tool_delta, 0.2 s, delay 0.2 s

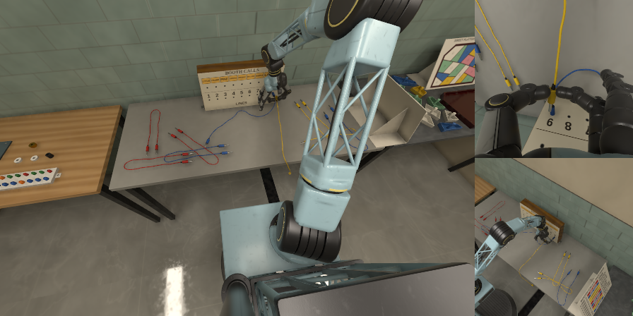R 223 652 794, 24 97 6, -97 25 -7, 7, tips 0 -18 157, 30 94 177, 0 13 159, -30 95 176. Base. Camera 781, 0 85 53, 100 0 0

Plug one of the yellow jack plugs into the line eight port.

R463541539506494478493t500511494i500501500m500481489r500500500 B500500500
